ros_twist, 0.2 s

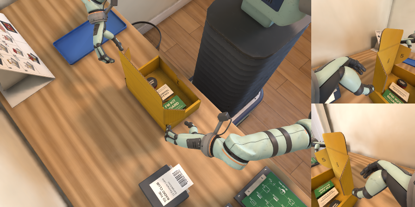R 552 -177 170, -22 71 -67, 95 30 0, 40, tips 13 13 104, 18 66 105, 3 66 105. L 569 151 170, -29 -68 -67, -92 39 0, 41, tips 13 -13 104, 18 -66 105, 3 -66 105. Base. Camera 790 319 979, -25 -31 -92, -76 65 -1

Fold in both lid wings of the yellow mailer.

right_twist: {linear: {x: 0.009, y: 0.047, z: 0.005}, angular: {x: 0.11, y: 0.04, z: 0.13}}
right_gripper: {position: 0.046}
right_thumb: {thumb_x: -0.002, thumb_y: -0.016, thumb_z: 0.000}
right_index: {index_x: -0.004, index_y: 0.015, index_z: 0.000}
right_middle: {middle_x: 0.001, middle_y: 0.012, middle_z: -0.001}
left_twist: {linear: {x: 0.000, y: -0.053, z: 0.001}, angular: {x: -0.13, y: 0.06, z: -0.09}}
left_gripper: {position: 0.046}
left_thumb: {thumb_x: -0.002, thumb_y: 0.015, thumb_z: 0.000}
left_index: {index_x: -0.005, index_y: -0.014, index_z: 0.000}
left_middle: {middle_x: 0.000, middle_y: -0.009, middle_z: 0.000}
cmd_vel: {linear: {x: 0.000, y: 0.000}, angular: {z: 0.00}}
